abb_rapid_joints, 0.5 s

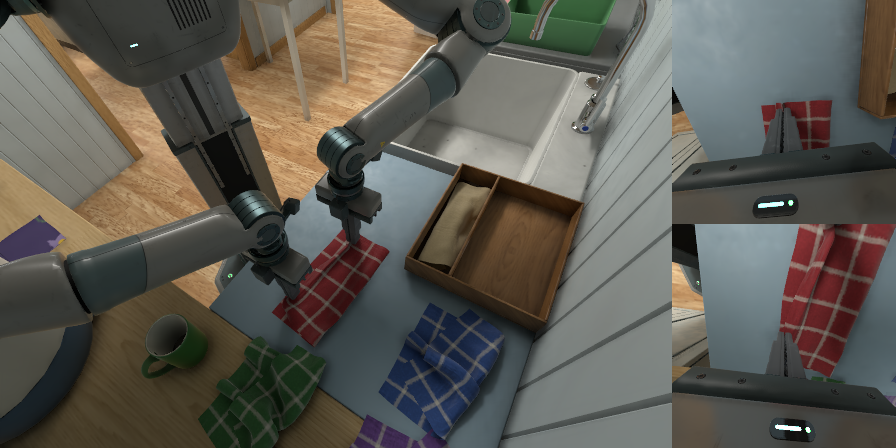R joints 68 21 -108 107 -119 73 -19, 456 -46 17, 0 0 -100, 92 38 0, 2. L joints 58 36 -98 118 53 -80 20, 422 138 17, 0 0 -100, 92 39 0, 2. Torso joints 881. Base. Camera 802 -78 669, -54 25 -81, 55 83 -11
T_ROB_R: MoveAbsJ [67.5,21.2,-107.9,107.4,-119.1,73.1,-18.5], vmax, fine, tool0;
T_ROB_R: g_MoveTo 1.7;
T_ROB_L: MoveAbsJ [57.8,35.8,-98.3,118.0,53.3,-79.8,20.4], vmax, fine, tool0;
T_ROB_L: g_MoveTo 2.1;
Set_torso [880.8];
Set_base [0.0,0.0,0.0];

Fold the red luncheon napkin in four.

T_ROB_R: MoveAbsJ [67.5,21.1,-107.9,107.2,-119.2,73.1,-18.5], vmax, fine, tool0;
T_ROB_R: g_MoveTo 2.8;
T_ROB_L: MoveAbsJ [57.4,35.7,-98.4,117.7,53.0,-79.6,20.4], vmax, fine, tool0;
T_ROB_L: g_MoveTo 16.4;
